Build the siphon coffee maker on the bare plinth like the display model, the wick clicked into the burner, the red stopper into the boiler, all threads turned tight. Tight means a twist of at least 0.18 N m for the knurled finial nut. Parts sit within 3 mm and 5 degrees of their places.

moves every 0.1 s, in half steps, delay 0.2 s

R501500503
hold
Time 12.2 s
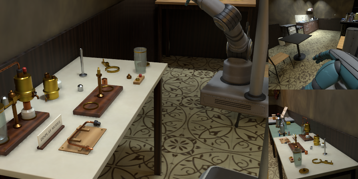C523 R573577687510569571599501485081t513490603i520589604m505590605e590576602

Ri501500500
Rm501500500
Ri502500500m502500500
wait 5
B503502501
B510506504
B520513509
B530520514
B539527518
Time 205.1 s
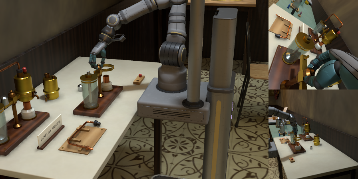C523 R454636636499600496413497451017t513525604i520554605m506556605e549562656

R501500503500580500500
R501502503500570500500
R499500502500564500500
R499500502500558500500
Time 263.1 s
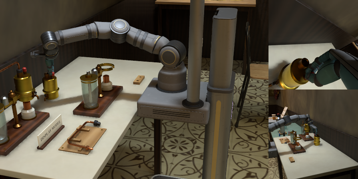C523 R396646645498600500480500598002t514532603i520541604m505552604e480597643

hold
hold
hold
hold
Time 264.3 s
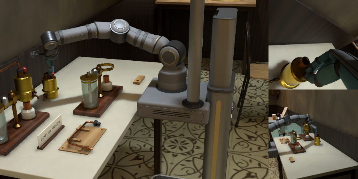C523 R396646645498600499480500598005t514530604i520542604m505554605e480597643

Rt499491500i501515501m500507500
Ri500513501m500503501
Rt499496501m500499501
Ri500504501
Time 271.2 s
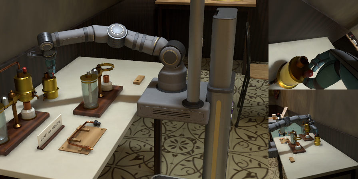C523 R396647646500600500494500600024t512521604i520558606m505558605e477601637

Rt500505500i500494500m500495500
Ri500494500
Rt500504500i500494500m500495500
Rt500503500i500494500m500495500
Rt500503500m500495500
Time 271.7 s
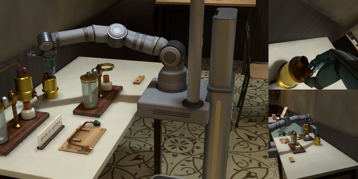C523 R396647646500600500494500600015t512525604i520552606m505554605e477601637

Rt500504500i499499499m500495500
R500500500t501503499i499496499m500499499
Rt501510497i498494498m500496498
Rt502516494i498490497m499493496
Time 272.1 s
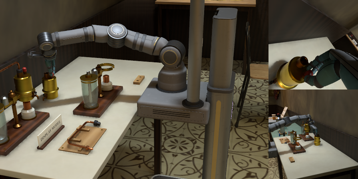C523 R396647646500600500494500600010t512527605i520550606m506550606e477601637

Rt502517494
R501498503502500501500t502517494i498490496m499492496
hold
R501496503
R502494501
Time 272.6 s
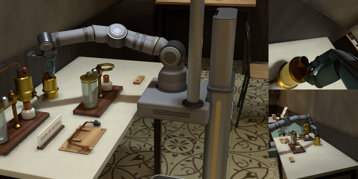C523 R396647646500600500494500600008t512528604i520548606m505549605e477601637

hold
hold
hold
hold
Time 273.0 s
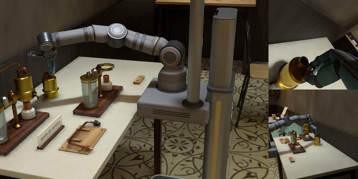C523 R396647646499600500494499600008t512528604i520548605m505549605e477600637

R499500502
R499504502
hold
hold
hold
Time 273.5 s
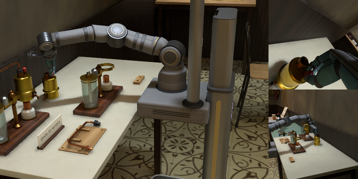C523 R396647646499600500494499600008t512528604i520548605m505549605e477601637

Rt501509498i499495499m500496499
R502504501t501500500i500500501m500499500
Rt500499500i500501500m500501500
R499502502t500499500i500502500m500502500
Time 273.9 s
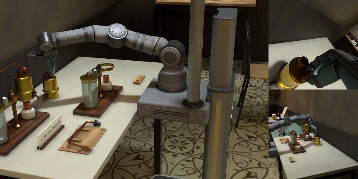C523 R396647646499600501494499600008t512528604i520548606m505549605e477601637

R499500502t500498499i500502499m500503499
R499496502t500498500i500503500m500503500
R502482501t501491500i500510500m500509500
R502468501t501487501i500515500m500514501
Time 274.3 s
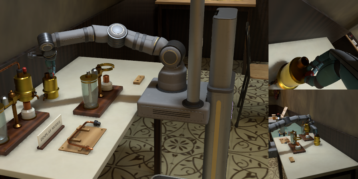C523 R396648646499600500494500600013t512525604i520550606m505552605e477601637

R504456502500500504500t501483500i500519499m501517500e510484512
R505450503498500513500t500482500i500519499m501518500e517468529
R513456506499500524500t500481500i500519500m501518500
R521464508498500535500t500481499i500516500m500519500
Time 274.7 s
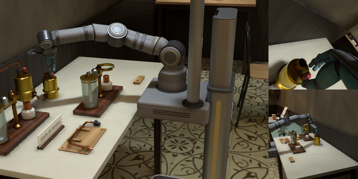C523 R396644646499600500494500600037t513514605i520563606m505564605e477599637

R530480511498500544500i500511500m500514500
R535492511497500547500i500508498
R534506512496500549500i500504499
R530518511496500549500e565460559
